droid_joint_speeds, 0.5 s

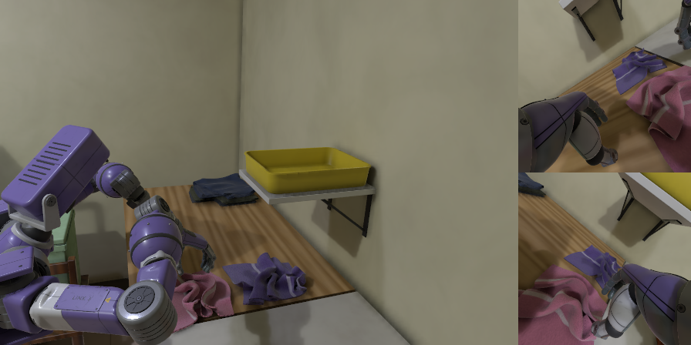R joints 137 48 -72 125 71 -96 72, 516 -124 143, 1 0 -100, 100 1 1, 51, tips 15 13 124, 21 80 125, 4 80 125, -13 81 121. L joints 142 51 -80 130 73 -93 78, 493 126 128, 0 0 -100, -100 0 0, 52, tips 15 -14 124, 21 -80 125, 4 -80 125, -13 -81 122. Torso joints 204. Base. Camera 219 -1034 731, 46 84 -30, 88 -47 4

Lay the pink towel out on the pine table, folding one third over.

[0.00, 0.00, 0.00, 0.00, 0.00, 0.00, 0.00, 0.46, 0.000, 0.000, 0.000, 0.000, 0.000, 0.000, 0.000, 0.000, 0.000, 0.000, 0.000, 0.000, 0.00, 0.00, 0.00, 0.00, 0.00, 0.00, 0.00, 0.46, 0.000, 0.000, 0.000, 0.000, 0.000, 0.000, 0.000, 0.000, 0.000, 0.000, 0.000, 0.000, 0.000, -0.098, -0.036, -0.225]
